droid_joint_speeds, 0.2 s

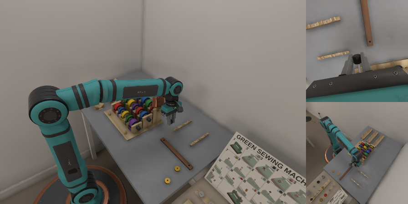R joints -14 -7 107 -8 78 -97, 581 99 106, 5 -12 -99, -92 -39 0, 22. Camera 246 -585 811, 24 76 -61, 96 -26 6

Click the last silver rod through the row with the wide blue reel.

[-0.33, -0.02, 0.02, 0.00, 0.04, 0.33, 0.89]
